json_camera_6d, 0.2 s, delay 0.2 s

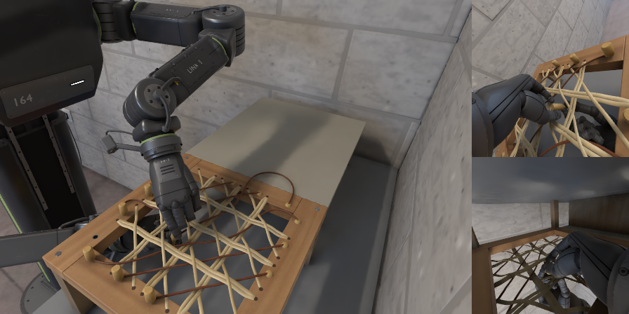R -108 143 482, 54 -18 -82, 83 -1 55, 0, tips 13 32 105, 14 46 105, 5 38 53, -9 36 47, -18 35 43. L -98 114 464, 10 85 51, -36 -45 82, 9, tips 13 -24 105, 13 -55 106, 5 -36 62, -9 -34 55, -18 -33 50. Base. Camera 1261, 3 -83 -56
{"right": {"position": [-0.108, 0.143, 0.482], "rotation": [0.106, 0.984, -0.144, 0.832, -0.008, 0.554], "gripper": 0.000, "thumb": [0.013, 0.032, 0.105], "index": [0.014, 0.046, 0.105], "middle": [0.005, 0.038, 0.053], "ring": [-0.009, 0.036, 0.047], "little": [-0.018, 0.035, 0.043]}, "left": {"position": [-0.098, 0.114, 0.464], "rotation": [-0.926, 0.266, -0.267, -0.364, -0.446, 0.818], "gripper": 0.009, "thumb": [0.013, -0.024, 0.105], "index": [0.013, -0.055, 0.106], "middle": [0.005, -0.036, 0.062], "ring": [-0.009, -0.034, 0.055], "little": [-0.018, -0.033, 0.050]}, "base": [0.000, 0.000, 0.000]}

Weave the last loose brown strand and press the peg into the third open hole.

{"right": {"position": [-0.108, 0.143, 0.482], "rotation": [0.106, 0.984, -0.145, 0.832, -0.008, 0.554], "gripper": 0.000, "thumb": [0.014, 0.041, 0.101], "index": [0.015, 0.038, 0.102], "middle": [0.005, 0.038, 0.053], "ring": [-0.009, 0.036, 0.047], "little": [-0.018, 0.035, 0.043]}, "left": {"position": [-0.099, 0.117, 0.466], "rotation": [-0.927, 0.261, -0.269, -0.362, -0.443, 0.820], "gripper": 0.005, "thumb": [0.013, -0.029, 0.105], "index": [0.013, -0.051, 0.106], "middle": [0.005, -0.036, 0.062], "ring": [-0.009, -0.034, 0.055], "little": [-0.018, -0.033, 0.049]}, "base": [0.000, 0.000, 0.000]}
